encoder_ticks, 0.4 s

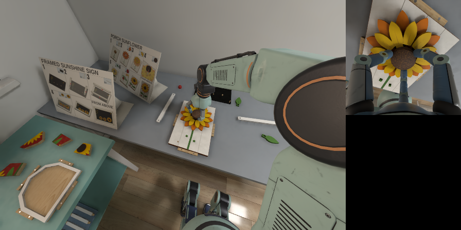R joints -26 21 95 -6 53 121, 447 222 54, 0 0 -100, -2 -100 0, 53, tips 0 -35 146, 30 16 146, -29 18 146. Torso joints 117. Base. Camera 58 233 574, 53 18 -83, 32 -95 0
1747,2283,3128,1974,2657,3422,53,0,-35,146,30,16,146,-29,18,146,117,0,0,2048

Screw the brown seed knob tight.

1746,2283,3130,1974,2655,3425,70,0,-43,147,38,21,146,-37,21,147,117,0,0,2048
